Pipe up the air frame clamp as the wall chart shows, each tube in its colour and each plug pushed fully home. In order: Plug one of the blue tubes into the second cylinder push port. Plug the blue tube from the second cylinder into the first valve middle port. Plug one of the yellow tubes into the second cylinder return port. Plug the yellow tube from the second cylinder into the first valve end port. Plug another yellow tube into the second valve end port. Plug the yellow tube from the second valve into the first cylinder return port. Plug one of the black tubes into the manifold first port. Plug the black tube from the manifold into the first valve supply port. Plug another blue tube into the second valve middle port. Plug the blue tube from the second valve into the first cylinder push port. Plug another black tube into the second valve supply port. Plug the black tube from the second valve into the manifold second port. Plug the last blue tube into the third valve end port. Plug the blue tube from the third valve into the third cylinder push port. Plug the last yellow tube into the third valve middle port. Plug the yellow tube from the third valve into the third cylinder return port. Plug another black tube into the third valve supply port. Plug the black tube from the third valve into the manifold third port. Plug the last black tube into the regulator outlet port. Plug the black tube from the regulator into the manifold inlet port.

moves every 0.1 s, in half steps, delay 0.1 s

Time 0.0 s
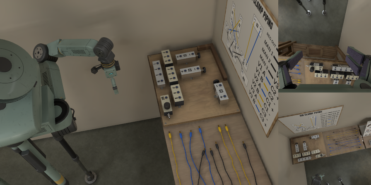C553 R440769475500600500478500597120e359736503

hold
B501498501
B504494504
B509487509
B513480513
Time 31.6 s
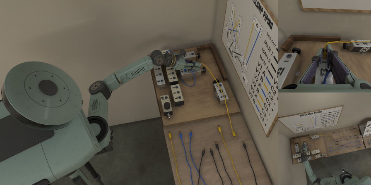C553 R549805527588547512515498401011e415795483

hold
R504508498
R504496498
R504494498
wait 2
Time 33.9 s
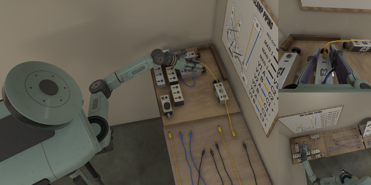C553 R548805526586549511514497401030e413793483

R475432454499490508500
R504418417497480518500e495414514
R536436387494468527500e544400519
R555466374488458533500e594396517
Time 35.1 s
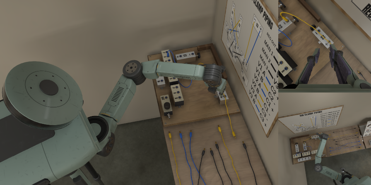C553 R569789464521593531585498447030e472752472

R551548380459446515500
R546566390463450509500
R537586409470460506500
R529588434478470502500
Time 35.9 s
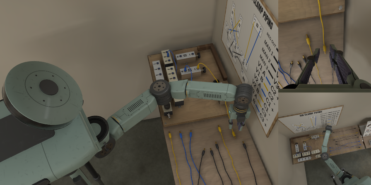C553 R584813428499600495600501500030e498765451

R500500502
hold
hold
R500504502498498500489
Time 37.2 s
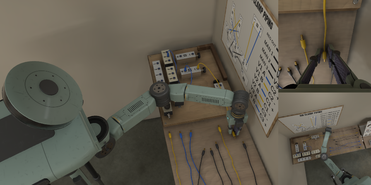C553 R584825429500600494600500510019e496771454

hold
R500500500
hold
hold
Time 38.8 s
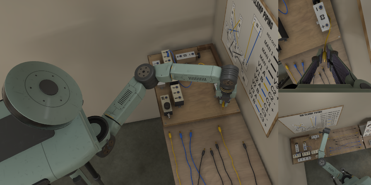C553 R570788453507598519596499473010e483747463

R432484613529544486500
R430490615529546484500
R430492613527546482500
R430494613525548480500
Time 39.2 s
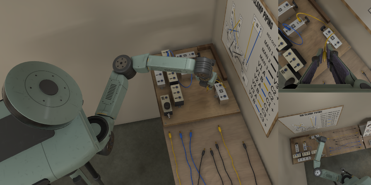C553 R556784477525590534583498444010e457744477

R427494618524548476500
R427494618522546474500e337572526
R425494620520546472500e342588512
R429496618516544473500
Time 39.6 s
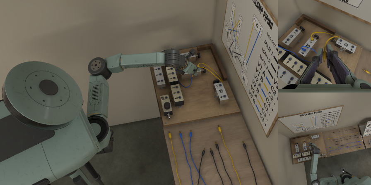C553 R541783501552578535559497419010e425753485

R427494620514542473500
R429498620510540473500
R429504620508536473500
R431516617508532475500
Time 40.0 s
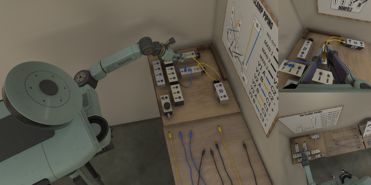C553 R526782525574563522532496405010e401772483

R443538596507526481500
R455558576505520486500
R473562544
R486552523502504498500
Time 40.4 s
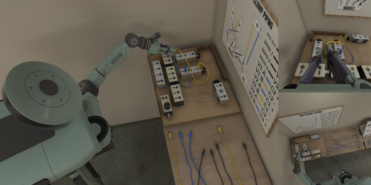C553 R514790544585552510515496401010e399788481

R495530508
hold
hold
hold
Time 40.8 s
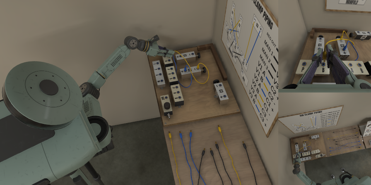C553 R513796546585552510514497401010e400793480

hold
R500512502
R498526504
R498532502
R498528500
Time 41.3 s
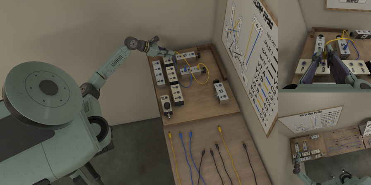C553 R513798547585552510514497401010e400794480

R500522500
R500516500
R496510498
R490508497
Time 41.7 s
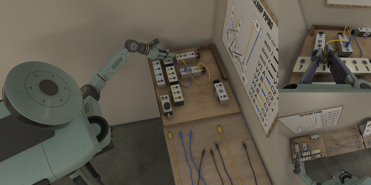C553 R513802547585551510514497401010e399797479

R484508497
R482510497
R486518499
R492524501498500502500
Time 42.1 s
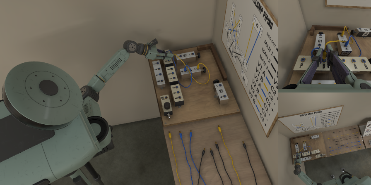C553 R511802546586550511514497401011e398797478

R496526500498500500500
R500526500500500496500
R502528500
R504528500
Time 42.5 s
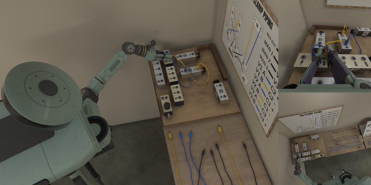C553 R509803546587548511514497401011e397800477

R504526500
hold
hold
R504508500
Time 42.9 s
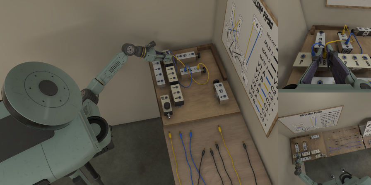C553 R509805546588547511514497401010e396801476

R504496500
R504494500
hold
hold
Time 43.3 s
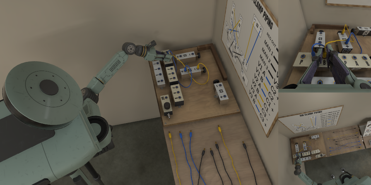C553 R509805546587549510514497401010e397800477

R500500500500500500500
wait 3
R500500500500500500519
hold
R500500500
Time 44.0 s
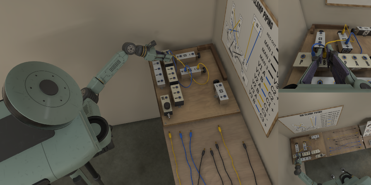C553 R509805546587549511514497401015e397800477

hold
hold
hold
R492494499
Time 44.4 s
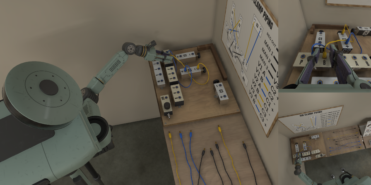C553 R509805546587549511514497401030e397800477

R471478494500500498500
R464458481500504500500
R482436453498512506500
R518428422499522514500
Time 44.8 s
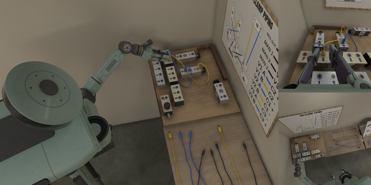C553 R504799544587549509512497401030e393799476

R547442402500532522500
R566464389502540526500
R574486384502546530500
R575496382506552532500
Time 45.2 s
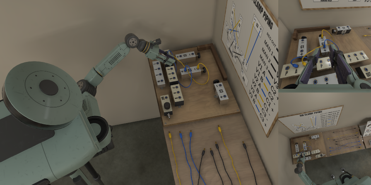C553 R514788523578562490489498401030e397787480

R575500382510554533500
R577502378515558535500
R575502380519560535500
R573502380522560532500
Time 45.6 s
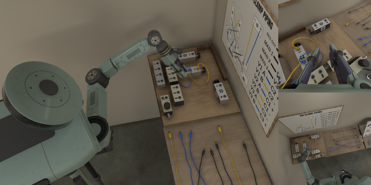C553 R530789498552580470452499412030e416773486

R575502376526560532500
R573504376530560528500
R575504372532560524500
R569510377532556520500
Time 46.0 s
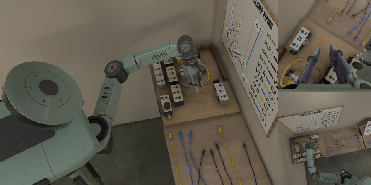C553 R545789473520594472420499440030e444760484

R569520377533554516500
R564538383531550512500
R560556389529546508500
R553570402526540504500
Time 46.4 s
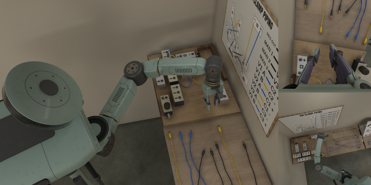C553 R559795448502600490403499475030e469753474

R544580421522532500500
R532576441516524499500
R519562462508514499500
R512542477
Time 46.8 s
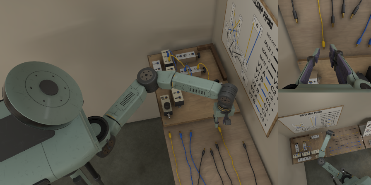C553 R568812432499600505400500497030e485757464

R505522490
R502506498
hold
hold
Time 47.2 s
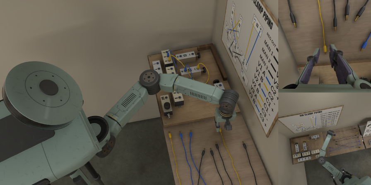C553 R568815431500600505400500497030e486758463

hold
R500522496500488500489
R500544494500480500500
R500554494500482500500
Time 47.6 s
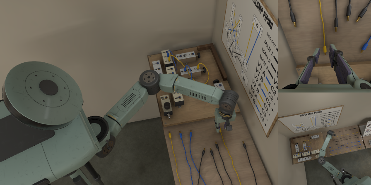C553 R568819430499600505401500490024e486760463

R500542496
R500524498
hold
hold
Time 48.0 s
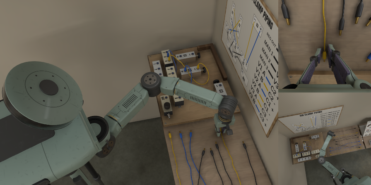C553 R568825429499600505401500486019e486763463

hold
R500500500500500500481
hold
hold
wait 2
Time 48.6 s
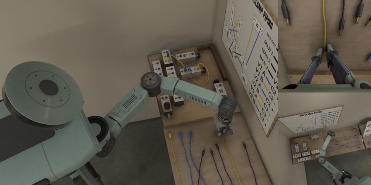C553 R568825429499600505401500486011e486763463

hold
R500484502
R498458506500498500500
R498426522494490498500
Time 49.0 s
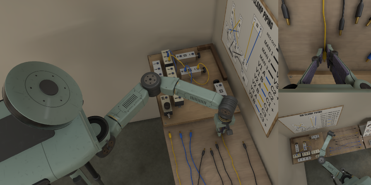C553 R568823430499600505401500486010e486761463

R493402547484476497500
R491392573473464494500
R489392595469452490500
R486412607465446487500
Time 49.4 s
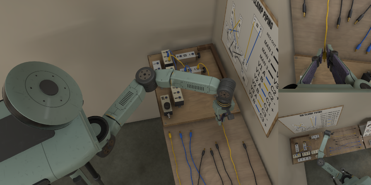C553 R567803441503600492406500467010e477755469

R481432624462440481500
R478454634462436475500
R476474636466434470500
R470486635469434466500
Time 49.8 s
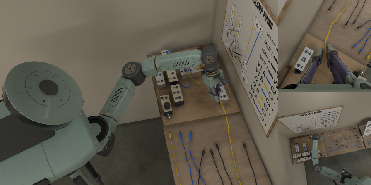C553 R563789466526593472428499430010e458759480

R457494628475434462500e367570542
R437496621479434459500e346576532
R414496609483436459500
R393496596487438459500
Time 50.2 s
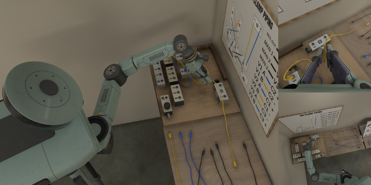C553 R555788489557579476462499407010e437770486

R379498575493444460500
R382506557497454466500
R389520546498462474500
R414532536499474484500
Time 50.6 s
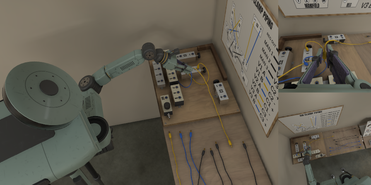C553 R531788506582558500502498400010e401785482

R448542524499488492500
R477536512
R492520505
hold
